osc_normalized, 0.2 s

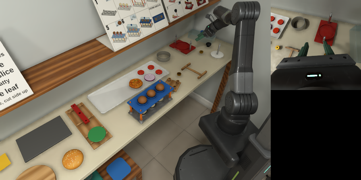R 703 -152 161, 48 47 -74, 70 -71 0, 52. Base. Camera -410 669 935, 69 -19 -70, -32 -95 -5

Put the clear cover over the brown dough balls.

[0.212, -0.220, -0.024, 0.023, -0.021, -0.120, 0.05, 0.000, 0.000, 0.000]
